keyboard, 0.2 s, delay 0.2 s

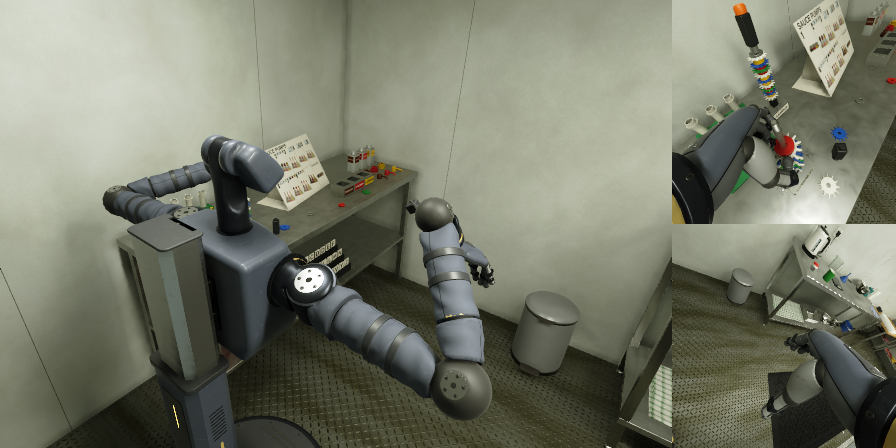R 289 529 742, 0 100 0, 93 0 37, 96, tips 15 -12 123, 21 106 124, 4 106 125, -13 107 122, -28 104 102. L -351 624 1410, 39 91 16, 39 0 -92, 24, tips 17 -19 107, 16 -74 108, 6 -43 74, -10 -40 66, -22 -40 58. Base. Camera 1613, 1 46 89, 100 -2 0

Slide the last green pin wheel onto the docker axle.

L> a16 r12 s7 z6
